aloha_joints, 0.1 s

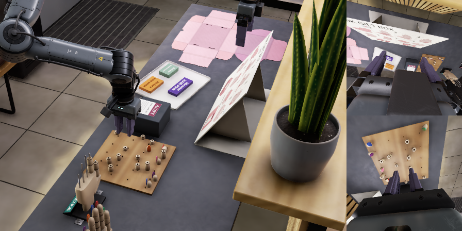R joints -2 61 -26 109 -73 -36 19, 295 -378 138, 0 1 -100, -100 0 0, 27. L joints 44 -20 -25 66 10 -114 22, 575 -54 376, 0 0 -100, 0 -100 0, 94. Torso joints 630. Base. Camera 821 -1441 1163, -25 73 -63, 94 35 3
[0.774, -0.348, -0.433, 1.155, 0.175, -1.992, 0.384, 1.00, -0.029, 1.063, -0.459, 1.895, -1.270, -0.629, 0.335, 0.29, 0.630, 0.000, 0.000, 0.000]

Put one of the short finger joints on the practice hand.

[0.773, -0.348, -0.432, 1.156, 0.175, -1.993, 0.384, 1.00, 0.042, 0.929, -0.550, 1.847, -1.283, -0.742, 0.360, 0.29, 0.630, 0.000, 0.000, 0.000]
